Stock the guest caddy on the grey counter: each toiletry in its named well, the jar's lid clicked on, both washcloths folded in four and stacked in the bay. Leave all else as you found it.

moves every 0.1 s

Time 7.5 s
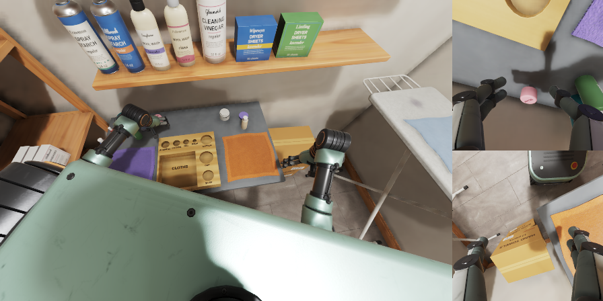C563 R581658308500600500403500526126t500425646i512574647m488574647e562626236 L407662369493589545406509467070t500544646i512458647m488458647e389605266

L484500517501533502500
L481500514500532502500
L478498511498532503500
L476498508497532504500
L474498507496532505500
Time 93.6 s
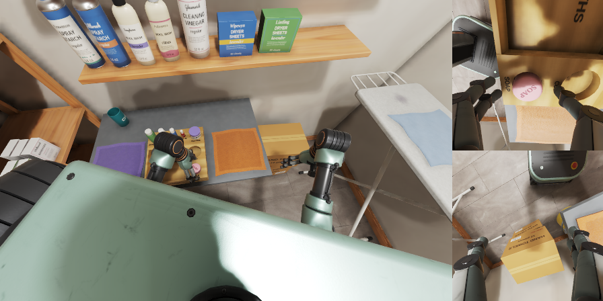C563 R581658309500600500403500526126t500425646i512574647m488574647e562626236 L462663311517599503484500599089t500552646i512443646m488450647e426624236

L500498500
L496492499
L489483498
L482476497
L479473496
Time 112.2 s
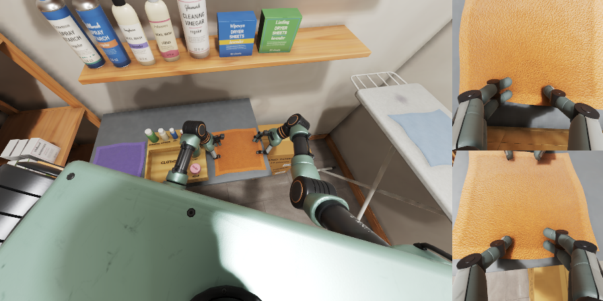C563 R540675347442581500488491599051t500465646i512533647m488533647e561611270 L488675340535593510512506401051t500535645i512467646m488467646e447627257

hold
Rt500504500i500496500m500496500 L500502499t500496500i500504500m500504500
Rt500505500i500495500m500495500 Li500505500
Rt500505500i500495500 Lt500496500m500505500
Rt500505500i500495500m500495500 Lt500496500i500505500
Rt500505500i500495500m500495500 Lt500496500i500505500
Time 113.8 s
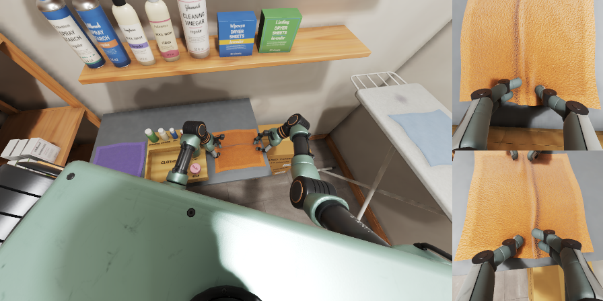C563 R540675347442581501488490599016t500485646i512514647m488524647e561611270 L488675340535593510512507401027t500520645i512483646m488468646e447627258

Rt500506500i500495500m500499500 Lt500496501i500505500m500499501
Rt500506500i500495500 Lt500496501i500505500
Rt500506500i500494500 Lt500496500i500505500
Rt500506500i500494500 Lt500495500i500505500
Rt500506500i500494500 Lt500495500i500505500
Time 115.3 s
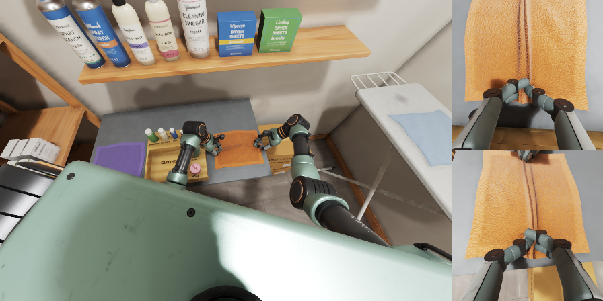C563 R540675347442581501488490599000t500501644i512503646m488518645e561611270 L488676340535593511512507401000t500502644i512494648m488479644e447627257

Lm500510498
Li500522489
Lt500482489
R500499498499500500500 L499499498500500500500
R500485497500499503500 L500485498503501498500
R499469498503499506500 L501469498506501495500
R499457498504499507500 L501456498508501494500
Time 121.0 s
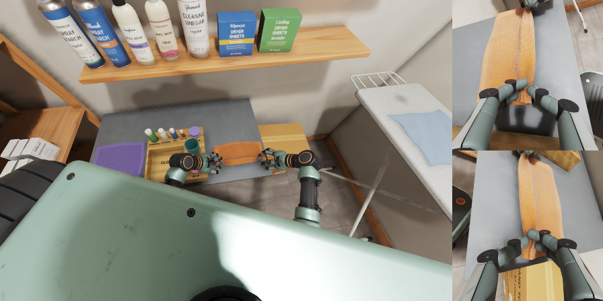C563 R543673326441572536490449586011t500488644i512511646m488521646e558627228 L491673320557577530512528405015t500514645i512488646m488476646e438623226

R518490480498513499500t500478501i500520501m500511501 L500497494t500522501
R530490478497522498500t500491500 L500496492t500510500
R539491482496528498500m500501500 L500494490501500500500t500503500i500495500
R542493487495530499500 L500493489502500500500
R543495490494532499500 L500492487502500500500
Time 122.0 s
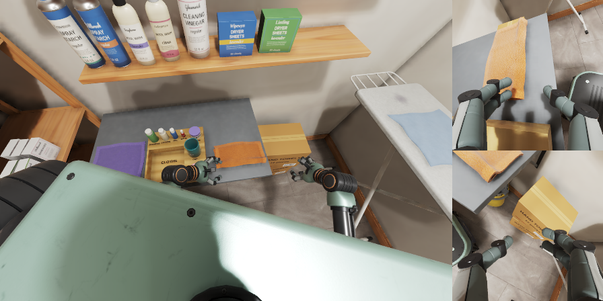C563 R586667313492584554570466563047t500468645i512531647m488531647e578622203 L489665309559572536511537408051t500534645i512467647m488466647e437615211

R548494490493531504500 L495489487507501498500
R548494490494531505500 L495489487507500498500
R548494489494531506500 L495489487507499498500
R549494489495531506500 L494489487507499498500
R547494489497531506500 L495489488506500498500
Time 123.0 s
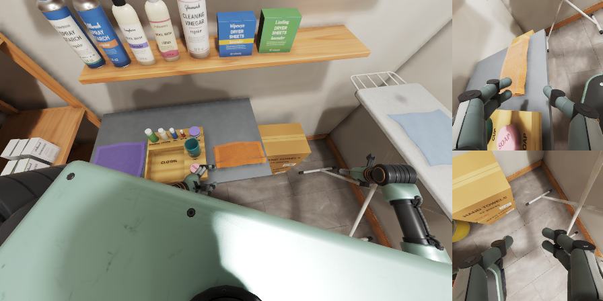C563 R639662302522593530591491461047t500468645i512531647m488531647e613603206 L484655297562559551515555418051t500534645i512467647m488466647e430600192

R527495494501519503500 L497496496502500499500
R513497497501511501500
R504498499
hold
hold
hold
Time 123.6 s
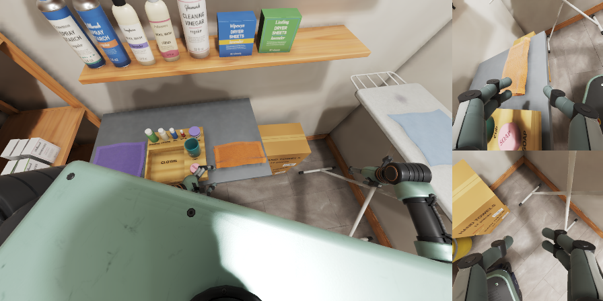C563 R646661301525593527583494444047t500468645i512531647m488531647e616600207 L484654296563558552515557419051t500534645i512467647m488466647e429598191

hold
R498499500
R498500501 L498500500
hold
R499499500
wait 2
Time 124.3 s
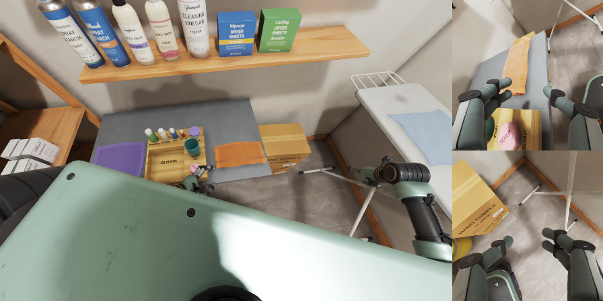C563 R646661301525593527583494444047t500468645i512531647m488531647e615601208 L484654296563558552515557419051t500534645i512467647m488466647e428598192

B499502503
B495508512
B489516525
B483523538
L496499499 B478531549
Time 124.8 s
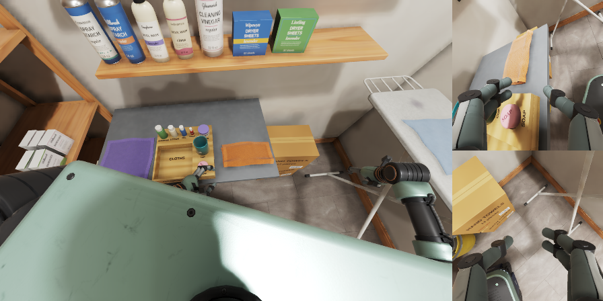C563 R645661301525593527583494444047t500468645i512531647m488531647e614601207 L483654296562558552515557419051t500534645i512467647m488466647e426598191

B474537559
B470541567
B467544573
B467545574
B467545575
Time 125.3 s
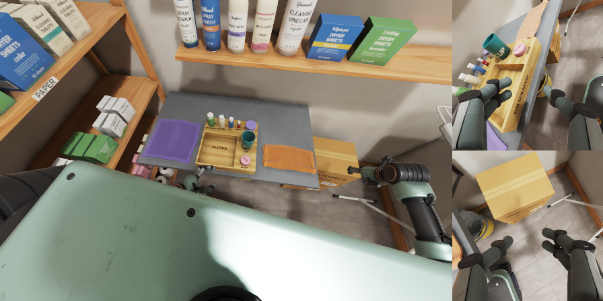C563 R646661301525593526583494444047t500468645i512531647m488531647e616601207 L484654296563558552515557419051t500534645i512467647m488466647e429598191

B467544573
B469541569
R500499499 B471538564
B476533555
B481527544
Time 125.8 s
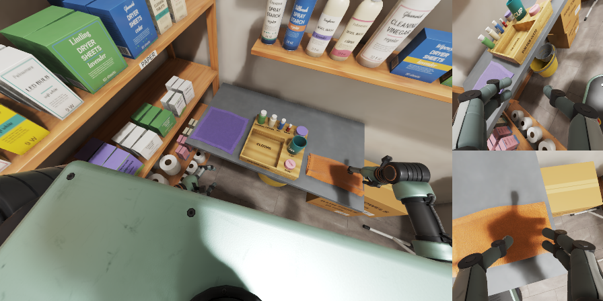C563 R646660301525593526583493444047t500468645i512531647m488531647e614601209 L484654296563558552516557419051t500534645i512467647m488466647e428598190

B486520533
B492512520
hold
hold
hold
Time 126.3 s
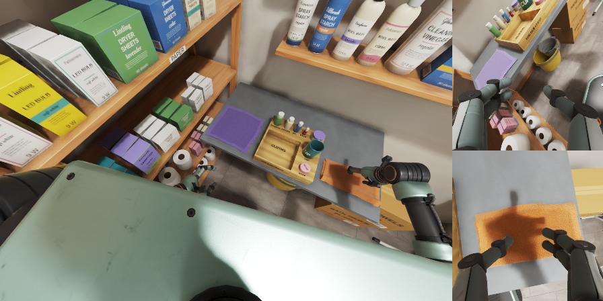C563 R646661301525593527583494444047t500468645i512531647m488531647e616601208 L484654297563558552515557419051t500534645i512467647m488466647e429598192

hold
hold
R500510500
R503523501500501500500
R503525502
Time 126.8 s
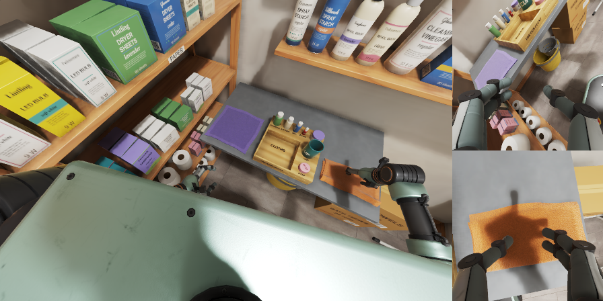C563 R647666301525593526582494444047t500468645i512531647m488531647e613604209 L484654297563558552515557419051t500534645i512467647m488466647e429598192

R502522501
R500519500
R499516499
R499508499
hold
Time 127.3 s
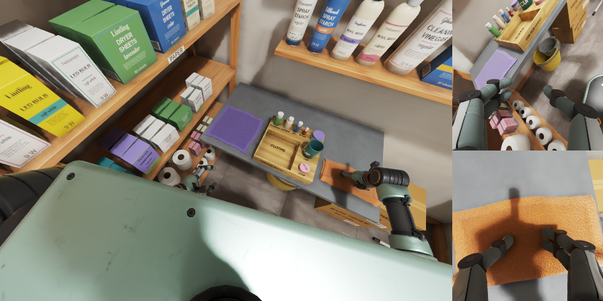C563 R648675301525593527582494444047t500468645i512531647m488531647e608609211 L484654297563558552515557419051t500534645i512467647m488466647e429598192

hold
hold
Rt500505500i500495500m500495500
hold
Ri500495500
Rt500505500i500495500m500495500
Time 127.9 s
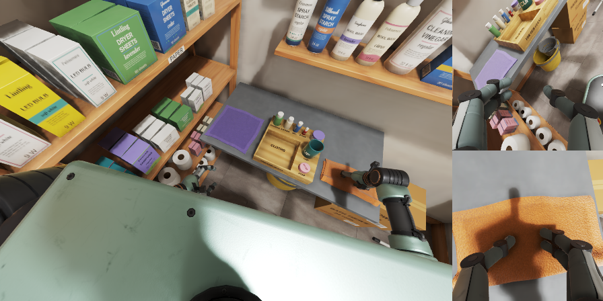C563 R648675301525593527582494444040t500471645i512528647m488529647e608609211 L484654297563558552515557419051t500534645i512467647m488466647e429598192

Ri500495500m500495500
R499501500500501500500t500505500i500495500m500495500
Rt500505500i500495500m500495500
Ri500495500m500495500
Rt500505500i500495500m500495500
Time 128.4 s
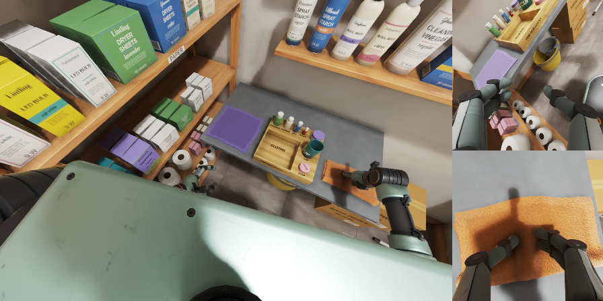C563 R648675301526593526582493443028t500477645i512520647m488525647e608609212 L484654297563558552515557419051t500534645i512467647m488466647e429598192

Rt500505500i500495500m500495500
Ri500495500m500495500
Rt500505500i500495500m500495500
Rt500505500i500494500m500495500
Ri500494500m500495500
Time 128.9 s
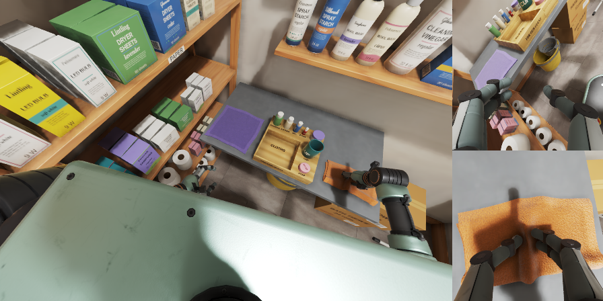C563 R648675301526593526582493443016t500484645i512513647m488521647e608609212 L484654297563558552515557419051t500534645i512467647m488466647e429598192

Rt500505500i500494500m500495500
Rt500505500i500494500m500494500
Rt500505500i500494500
Rt500506499i500493499m500498499
Rt500507499i500492499m500499499
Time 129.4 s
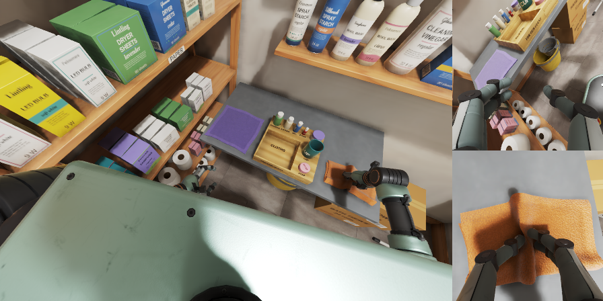C563 R648675301526593526582493443008t500487646i512507648m488518647e608609212 L484654297563558552515557419051t500534645i512467647m488466647e429598192

Rt500507497i500494497m500494498
Rt500514494i500488494m500488497
Rt500521489i500482490m500482494
R499493499t500522488i500481490m500483494
R499477499
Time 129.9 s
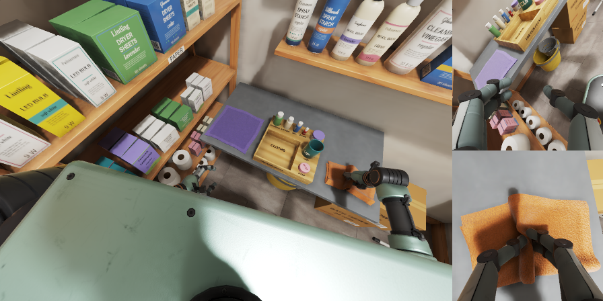C563 R648675301526593526582493443001t500491645i512506647m488512645e608608211 L484654297563558552515557419051t500534645i512467647m488466647e429598192

R500462500
R500454500
R497453498
R492453497
R487458495
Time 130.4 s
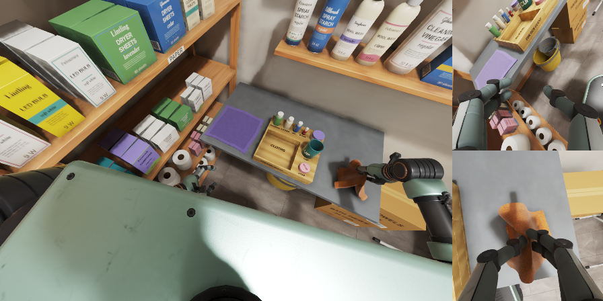C563 R646651301526593526582493443000t500491645i512506647m488511645e621594207 L484654297563558552515557419051t500534645i512467647m488466647e428598192

R482467492
R484478493
R491489496
R497497499
hold
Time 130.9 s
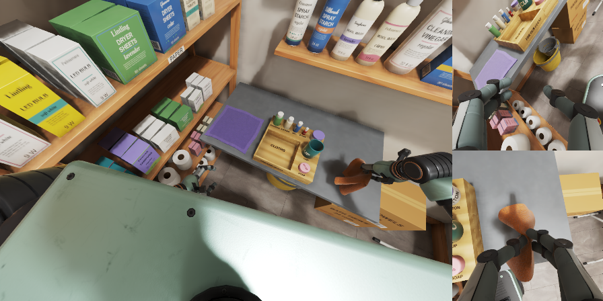C563 R641642298526593526582493443000t500491645i512506647m488511645e627582204 L484654297563558552515557419051t500534645i512467647m488466647e429598192

hold
hold
hold
R500499500
hold
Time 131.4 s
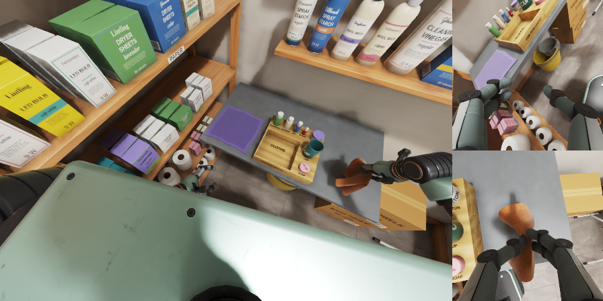C563 R641642298526593526582494443000t500491645i512506647m488511645e627582204 L484654297563558552515557419051t500534645i512467647m488466647e429598192

hold
hold
hold
hold
hold
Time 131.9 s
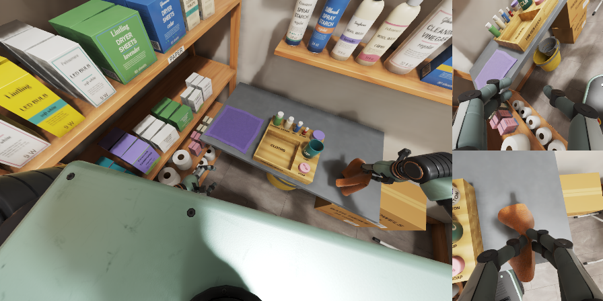C563 R641642298526593526582494443000t500491645i512506647m488511645e627582204 L484654297563558552515557419051t500534645i512467647m488466647e429598192

hold
hold
hold
hold
hold
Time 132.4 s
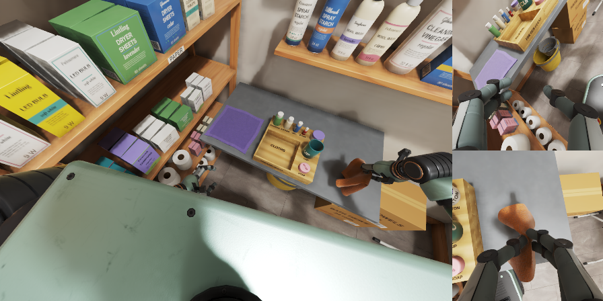C563 R641642298526593526582494443000t500491645i512506647m488511645e627582204 L484654297563558552515557419051t500534645i512467647m488466647e429598192

hold
hold
hold
hold
R499498500
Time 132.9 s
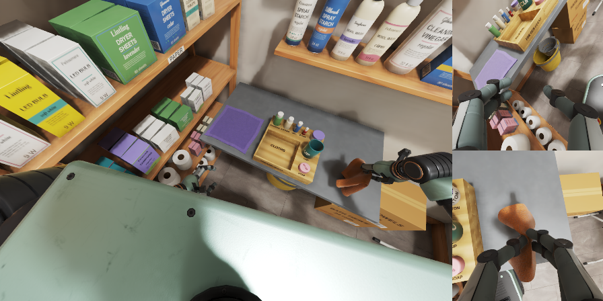C563 R641642298526593526582494443000t500491645i512506647m488511645e627582204 L484654297563558552515557419051t500534645i512467647m488466647e429598192

hold
R498498499499498500500
R494498493492492500500
R489498486485486500500
R483498480482480500500
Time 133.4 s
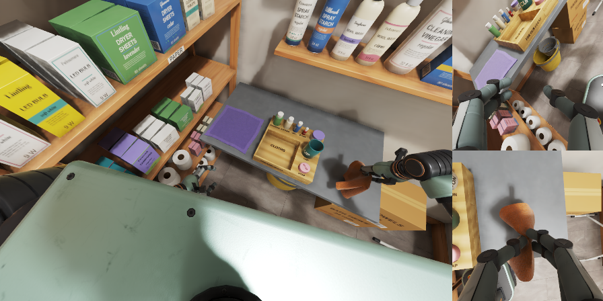C563 R639641295523596518588488453000t500491645i512506647m488511645e626585205 L484654297563558552515557419051t500534645i512467647m488466647e428598192

R478498475481476501500
R475498471481472502500
R473498470484471503500
R469498471487472508500
R467498474489475514500
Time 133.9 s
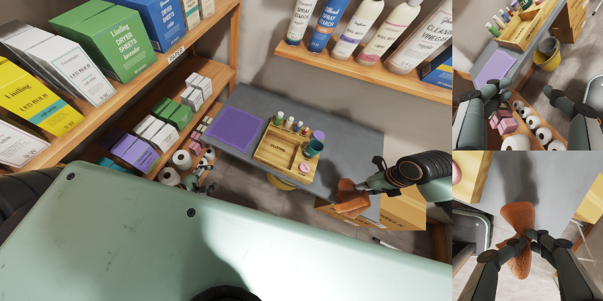C563 R625641280514599498599486507000t500491645i512506647m488509645e629579203 L484654297563558552515557419051t500534645i512467647m488466647e429598192

R469498479491478520500
R471499486493481524500
R471499494497482526500
R468499501502482525500
R461499511509482517500
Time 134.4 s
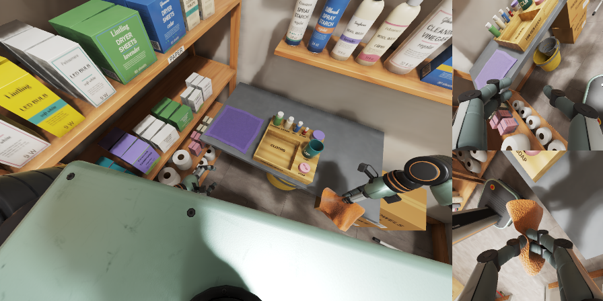C563 R608641273476596488586527543000t500491645i512505647m488509644e631573202 L484654297563558552515557419051t500534645i512467647m488466647e428598192

R452500520515482509500
R448501525518484504500
R449501525519487501500
R450501525519490500500
R452501524517492501500
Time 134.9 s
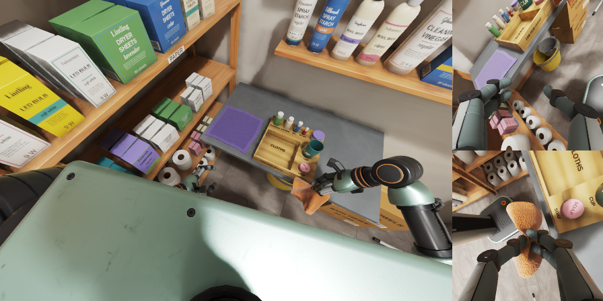C563 R581642286468594510568515572000t500492645i512505647m488508644e612603203 L484654297563558552515557419051t500534645i512467647m488466647e429598192

R453501523514494502500
R453502523513495503500
R453503524512495505500
R452504524512494506500
R460505526511495504500
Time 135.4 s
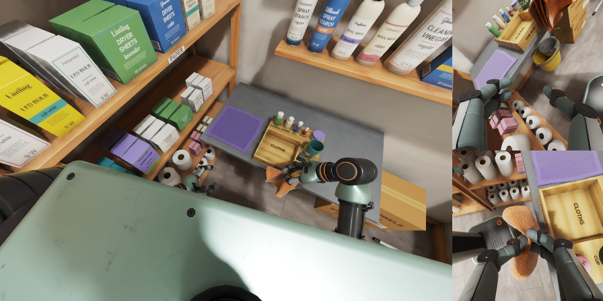C563 R559643297461588527560502580000t500492645i512505647m488508644e570625211 L484654297563558552515557419051t500534645i512467647m488466647e429598192

R474506526509496500500
R493506528506497497500
R509506531505499495500
R517506532504500495500
R519506531503500495500
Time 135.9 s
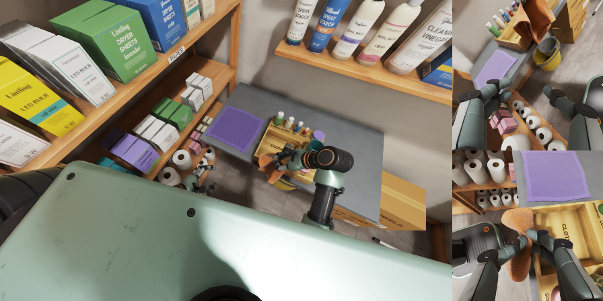C563 R553647315462585537555489583000t500492645i512505647m488508644e556627223 L484654296563558552516557419051t500534645i512467647m488466647e429598192

R518507531502501495500
R517509530502501495500
R516511530502500496500
R517513530502500497500
R516515528502501498500
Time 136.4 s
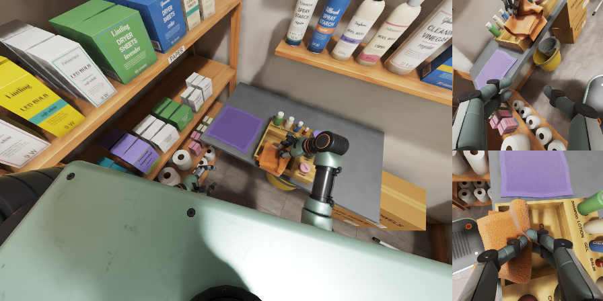C563 R563653332468586539554483582000t500492645i512505647m488508644e562626236 L484654296563558552516557419051t500534645i512467647m488466647e429598192

R516517528
R515519527502501496500
R513520527504501493500
R510519522507501490500
R508517517509502486500
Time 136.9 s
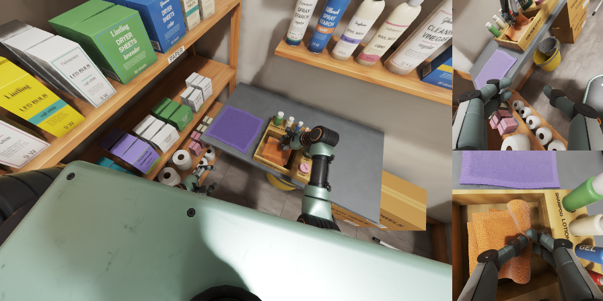C563 R570664347477586545553472580000t500492645i512505647m488508644e564623244 L484654296563558552515557419051t500534645i512467647m488466647e429598191

R504511510507502489500
R501505504504501494500
R500500500
hold
hold
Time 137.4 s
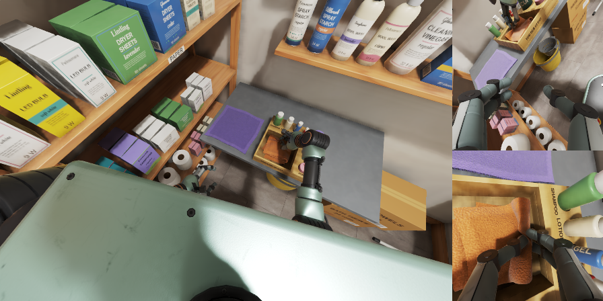C563 R572667350487585551551462577000t500492645i512506647m488508644e560624243 L484654296563558552515557419051t500534645i512467647m488466647e429598192

hold
R500499499
hold
R501499499
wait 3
Rt500514492i500486493m500494497
R500498500t500497498i500504498m500507501 L500499500
Rt500479501i500522500m500521503 L500499501
R499497499t500474502i500523500m500524503 L501499503500501501500
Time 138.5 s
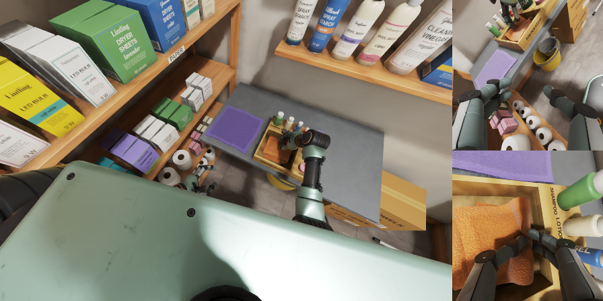C563 R572666350487585551551462577002t500490644i512508646m488512645e560624243 L484654297563558552516557419051t500534645i512467647m488466647e429599192

R498493499t500476501i500525500m500521501 L502500512499504505500
R497490501499499501500t500488500i500514500m500510500 L504500524498508509500
R493487505499498503500t500496500i500507500 L506504539498512514500
R489487508498497504500i500502500 L507509550497514518500
R484489511497495507500 L507511556496514519500
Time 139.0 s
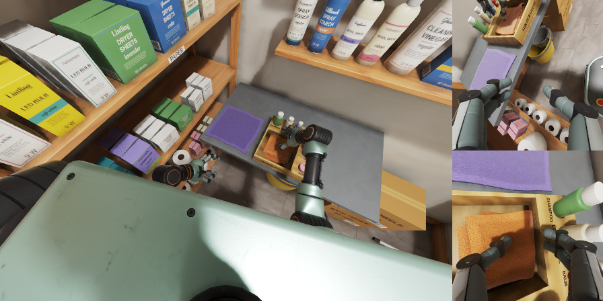C563 R569661352483585549550465579051t500465646i512533647m488534647e560623247 L486656313557571540490555417051t500534645i512467647m488466647e433616213

R479493514497493510500 L508510556497513518500
R476494515496491512500 L508508558497512518500
R475494516494490513500 L508506559497510518500
R476495516494490513500 L507504559497509516500
R478496514495491511500 L506502556498508515500
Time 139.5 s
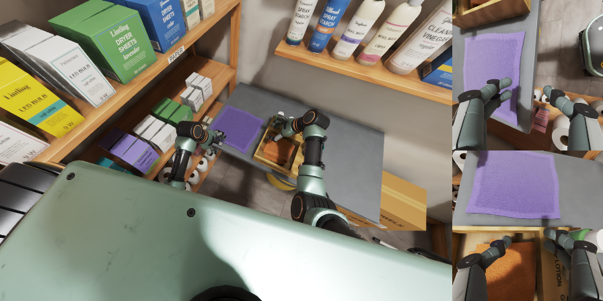C563 R556659359458583537542482589051t500465646i512534647m488534647e562616261 L489662343538589524457540419051t500534645i512467647m488466647e449627253

R477497512496493509500 L505499554499507515500
R477498510497495506500 L504498550500506515500
R475500509498498503500 L503497550501506517500
R473503510499500501500 L503497552502506519500
R476506508499502499500 L502497551504507521500
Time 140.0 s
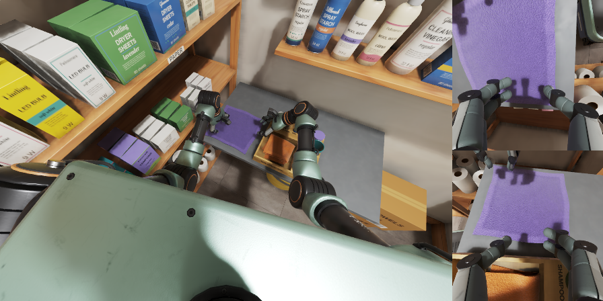C563 R542659365447580528537492593051t500465646i512534647m488534647e559610270 L491662372512597520438523425051t500534645i512467647m488466647e462617285

R480508506 L501498550507508523500
R485509503500502499500 L500502542508508521500
R491509502 L500508529507506516500
R495507500500501499500 L499510517505503511500
R498503499 L499506507
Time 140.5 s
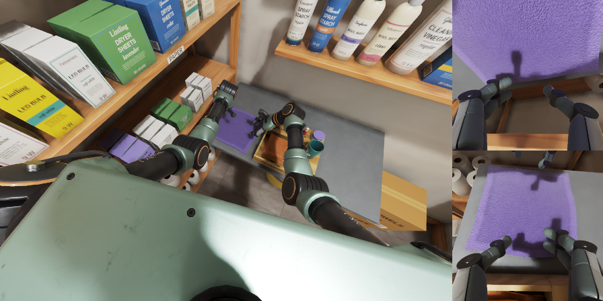C563 R535664368450581529539492592051t500465646i512534647m488534647e554609271 L490664392482594530425506435051t500534645i512467647m488466647e471603301

hold
hold
hold
hold
hold
L501498498
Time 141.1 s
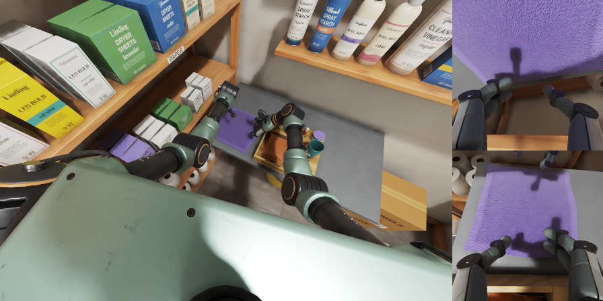C563 R535664368450581529540492591051t500465646i512534647m488534647e554609271 L490665393481593530425506435051t500534645i512467647m488466647e471603301

hold
hold
hold
R500505498 L500505498500495500500
R499512498 L500512498500489500500
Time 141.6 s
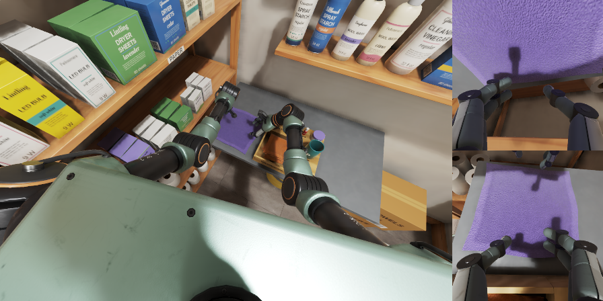C563 R535665368450581529540491591051t500465646i512534647m488534647e554609272 L490666392480593530426506433051t500534645i512467647m488466647e471602301

R499517498 L500516498500490500500
R500518499 L499518498500494500500
R500517498 L499517498500497500500
R500514498 L499514499
R500508499 L499508498
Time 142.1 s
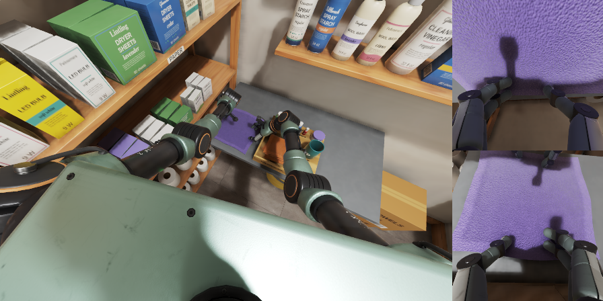C563 R535675367450581529540492591051t500465646i512534647m488533646e556608273 L490675393477593528434506425051t500534645i512467646m488466647e472596307

hold
L499502497500500500500
Lt500501500
hold
Rt500505500i500495500m500496501 Lt500496500i500504500m500504500
Rm500495500 Li500505500m500505500
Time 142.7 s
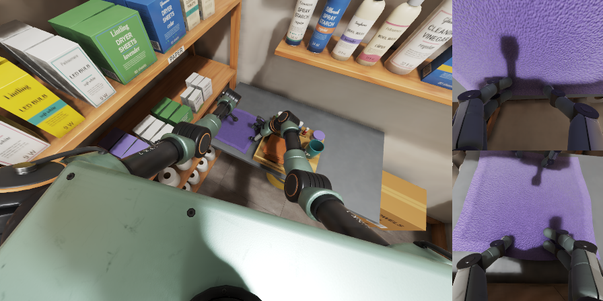C563 R535675368450581529540491591050t500466646i512533647m488533647e556607274 L490675393477593528434507425050t500534645i512467646m488467647e472596307

Rt500506500i500495500 Lt500495500m500505500
Rt500506500i500494500m500494500 Lt500495500i500505500m500505500
Rt500506500i500494500 Lt500495500i500505500m500505500
Rt500506500i500494500m500495500 Lt500495500m500505500
Rt500506500i500494500m500494500 Lt500495500i500505500m500505500
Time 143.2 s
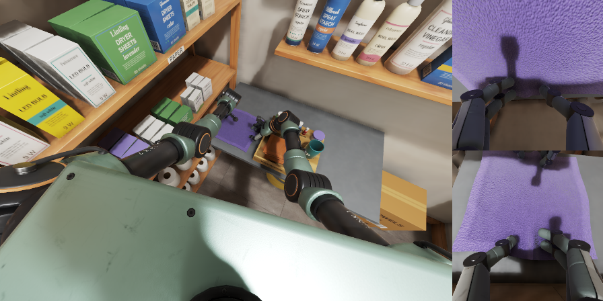C563 R535675368450581530540491591035t500474646i512524647m488528647e556607274 L490675393477593528434507425037t500527645i512471646m488474647e472596307

Rt500506500i500494500 Lt500495500m500505500
Rt500506500i500494500m500494500 L498502497t500496500i500505500m500505500
Rt500506500i500494500m500494500 Lt500496500i500501500m500505500
Rt500506500i500494500m500494500 Lt500496500i500499500m500505500
Rt500506500i500494500m500494500 Lt500496500m500505500
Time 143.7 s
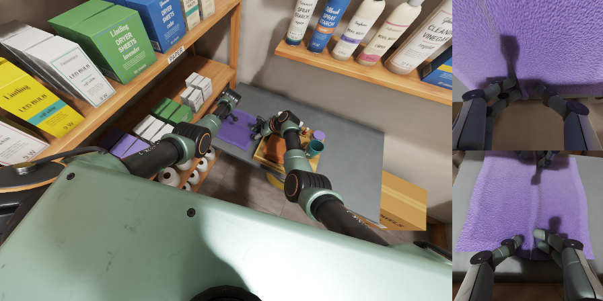C563 R535675368450581530540491591020t500483646i512516647m488524647e556607274 L490675393477593528434507425027t500521645i512472646m488481647e472596307

Rt500506500i500494500m500494500 Lt500496500m500505500
Rt500506499i500494499m500493499 Lt500496500m500505500
Rt500506499i500494499m500493499 Lt500496500m500505500
Rt500506500i500494500m500493500 Lt500496500i500499501m500505500
Rt500505500m500494500 Lt500496501m500506500
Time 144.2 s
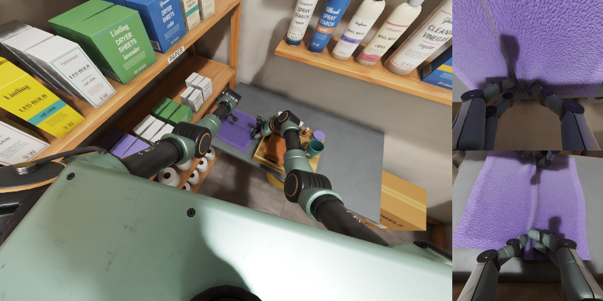C563 R535675368450581530540491591004t500492645i512508646m488518647e556607274 L490675393477593528434507425019t500515645i512472646m488488647e472596307

Rt500505500i500495500m500494499 Lt500496501m500506500
Rt500505500i500494500m500493499 Lt500495500m500506500
Lt500494499m500507499
Rm500494500 Lt500494499m500507499
Rt500505498i500495498m500496499 Lt500494500m500507499
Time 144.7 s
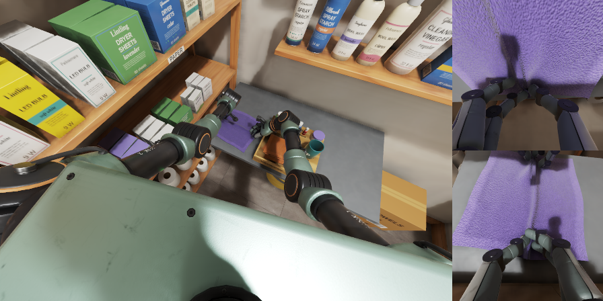C563 R535675368450581530540491591000t500496647i512504648m488514647e556607274 L490675393477593528434507425010t500509646i512472646m488494648e472596307

Rt500514493i500488494m500489496 Lt500495500
Rt500521488i500482491m500484493 Lt500494500
Rt500523486i500481490m500482492 Lt500493497i500504500m500507497
Rt500522487 Lt500486493i500511498m500514494
Lt500479488i500517496m500520490
